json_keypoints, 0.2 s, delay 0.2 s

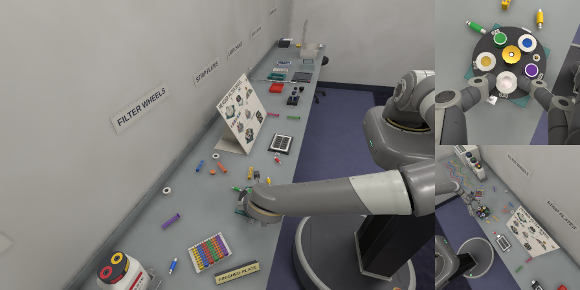R 500 274 64, 16 -54 -83, -95 -31 2, 31, tips 0 -29 176, 30 102 172, 0 25 178, -30 108 170. Camera 431 757 744, 30 -72 -62, -95 -31 -9
{"arm": {"points": [481.1, 338.6, 163.0, 524.0, 281.6, 63.3, 475.7, 266.0, 64.3], "thumb": [0.0, -29.4, 175.8], "index": [30.3, 102.5, 172.4], "middle": [0.0, 24.6, 177.9], "ring": [-30.3, 107.9, 170.3]}}

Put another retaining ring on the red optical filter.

{"arm": {"points": [481.4, 338.7, 151.5, 517.1, 279.5, 51.9, 483.4, 268.5, 52.6], "thumb": [0.0, -25.0, 174.6], "index": [30.3, 102.6, 172.3], "middle": [0.0, 18.0, 175.8], "ring": [-30.3, 112.0, 167.3]}}
